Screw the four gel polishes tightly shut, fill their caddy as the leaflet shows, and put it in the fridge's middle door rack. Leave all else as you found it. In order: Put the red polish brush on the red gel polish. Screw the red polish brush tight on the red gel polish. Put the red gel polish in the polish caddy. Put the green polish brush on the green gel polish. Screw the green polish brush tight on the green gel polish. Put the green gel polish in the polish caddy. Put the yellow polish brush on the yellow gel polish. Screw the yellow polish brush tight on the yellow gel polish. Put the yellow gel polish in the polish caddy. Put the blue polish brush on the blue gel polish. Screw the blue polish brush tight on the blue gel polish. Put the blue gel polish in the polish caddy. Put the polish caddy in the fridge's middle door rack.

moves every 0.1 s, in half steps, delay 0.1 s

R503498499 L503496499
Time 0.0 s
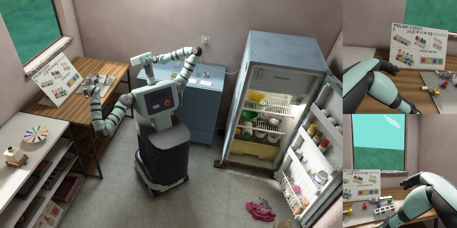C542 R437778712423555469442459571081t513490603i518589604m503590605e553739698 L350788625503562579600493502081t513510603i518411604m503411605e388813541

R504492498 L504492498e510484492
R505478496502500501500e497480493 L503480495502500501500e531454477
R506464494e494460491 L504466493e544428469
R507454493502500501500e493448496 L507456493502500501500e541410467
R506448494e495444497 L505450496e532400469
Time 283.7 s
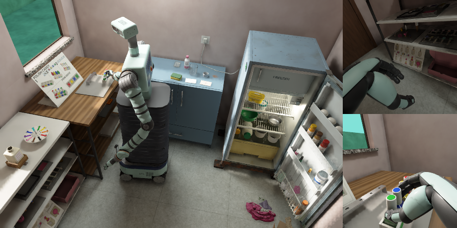C542 R356818724417555511501481598039t513513605i520565605m505564605e454797734 L389894535467588534566496575037t513486604i517436605m504436605e463799552

R517432533502524501500
R529434562502544501500
R537448579502556501500
R540464586502562501500
R539474587502564501500
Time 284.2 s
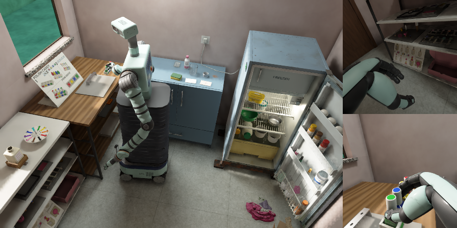C542 R362803737424555534529481594039t513513605i519566606m505564606e455801726 L389894535467588534566496575037t513486604i517436605m504436605e463799552

R536478583501560498500
R530482565501548498500
R521486545502534501500
R512490522502520501500i500489498
R506496506
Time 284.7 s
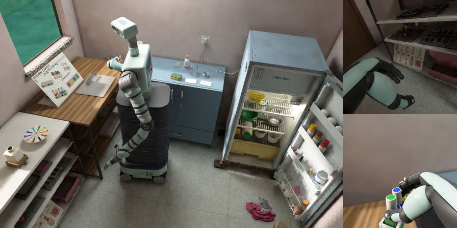C542 R372798757448555565569482570039t513513605i519566606m505564606e446807712 L389894535467588534566496575037t513486604i517436605m504436605e463799552

hold
R500496500i499490498
hold
hold
B499503499
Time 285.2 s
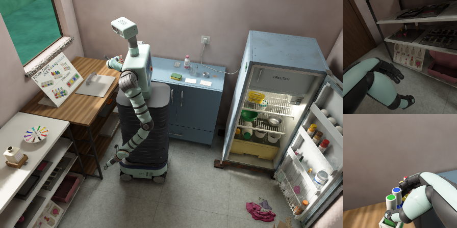C542 R372798758450555567571482568039t513513605i520565605m505564605e445808711 L389894535467588534566496575037t513486604i517436605m504436605e463799552

B497508498
B494512496
B493517495
B491521494
Rt500520496 B489525492
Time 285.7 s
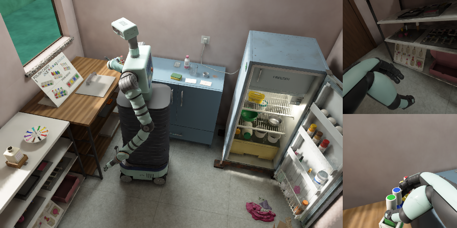C542 R375798754451555568572482567039t513513605i520565605m505564605e447808705 L389893531468588534567496574037t513486604i517436605m504436605e464799546

B488529490
B486533489
B484537489
B483541488
B482544486
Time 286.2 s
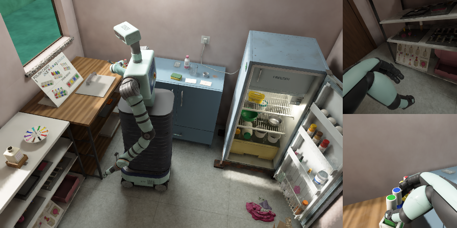C542 R386798739454555569574482564039t513513605i520565605m505564605e456808688 L392894515469588535569496572037t513486604i517436605m504436605e467799528

B480548485
B479551484
B478553483
B477556483
B476559482
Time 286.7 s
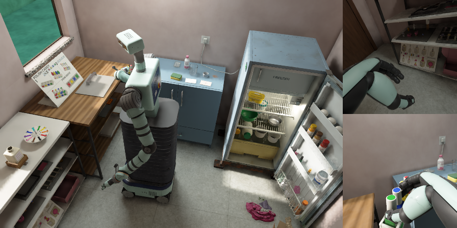C542 R402798714458555572578482560039t513513605i520565605m505564605e469808659 L394894491471588537574496568037t513486604i517436605m504436605e470799499

B475561481
B474562481
B473564481
B473565480
B473566479
